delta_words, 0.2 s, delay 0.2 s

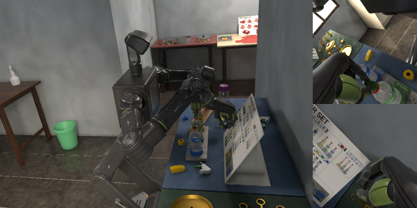R 218 530 905, 10 99 0, 99 -10 2, 4, tips 15 37 125, 24 56 125, 6 56 125, -10 40 66, -21 40 60. L 144 641 1259, -3 100 -5, 60 6 79, 0, tips 16 -36 124, 17 -55 126, 7 -45 62, -10 -42 56, -22 -42 51. Base. Camera 1642, -5 41 91, 99 11 0

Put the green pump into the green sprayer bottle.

R right 0 tipaway 0 open 1t500500500i500500500m500500501r500500500l500500500 L down 9 tipaway 0t503485495i502516494m500500500r500500500l501501501 B500500500
